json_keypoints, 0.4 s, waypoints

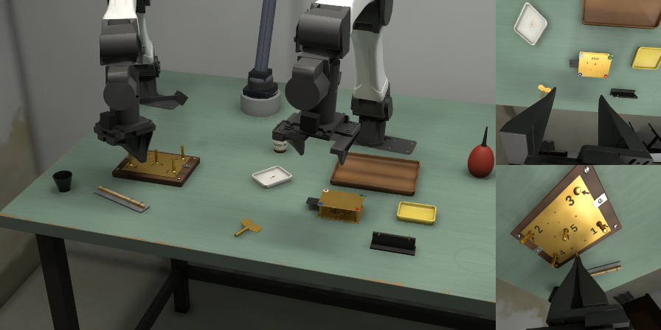R 411 -84 51, 12 -1 -99, 31 95 3, 0. L 398 297 133, 2 -3 -100, 2 100 -3, 75. Camera 1464 643 742, -79 -37 -49, -41 91 -1
{"right": {"points": [395.8, -82.6, 170.5, 407.6, -93.3, 51.1, 413.9, -73.9, 51.7]}, "left": {"points": [395.1, 301.1, 253.4, 398.6, 344.4, 131.8, 397.1, 249.4, 135.1]}}

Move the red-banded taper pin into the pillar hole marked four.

{"right": {"points": [398.5, -83.5, 174.7, 411.4, -93.6, 55.4, 417.6, -74.6, 56.2]}, "left": {"points": [395.1, 300.9, 253.4, 398.6, 344.2, 131.9, 397.1, 249.2, 135.1]}}
